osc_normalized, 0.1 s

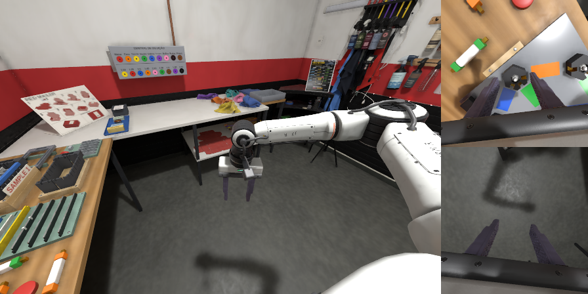R 430 -240 95, 0 0 -100, 48 88 0, 68. L 246 477 56, 0 0 -100, -52 -86 0, 68. Base. Head -26 34. Camera 150 -38 545, 74 -36 -56, -43 -90 0

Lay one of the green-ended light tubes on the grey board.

[0.000, 0.000, 0.000, 0.000, 0.000, 0.000, -0.06, 0.041, 0.021, 0.038, 0.001, -0.002, -0.107, 0.51, 0.000, 0.000, 0.000, 0.000, 0.000]
